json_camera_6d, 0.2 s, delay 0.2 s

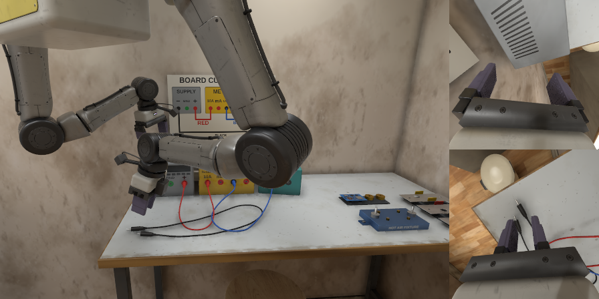R -219 150 697, -31 90 31, 21 -25 94, 28. L -258 -49 946, 6 90 42, -48 40 -78, 94. Base. Camera 402, 0 -97 -26
{"right": {"position": [-0.219, 0.150, 0.697], "rotation": [-0.928, -0.356, 0.110, 0.210, -0.255, 0.944], "gripper": 0.028}, "left": {"position": [-0.258, -0.049, 0.946], "rotation": [0.877, 0.153, -0.455, -0.476, 0.399, -0.784], "gripper": 0.094}, "base": [0.000, 0.000, 0.000]}

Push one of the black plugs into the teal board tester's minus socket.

{"right": {"position": [-0.228, 0.164, 0.696], "rotation": [-0.935, -0.346, 0.074, 0.170, -0.257, 0.951], "gripper": 0.028}, "left": {"position": [-0.257, -0.049, 0.946], "rotation": [0.877, 0.152, -0.456, -0.476, 0.399, -0.783], "gripper": 0.094}, "base": [0.000, 0.000, 0.000]}
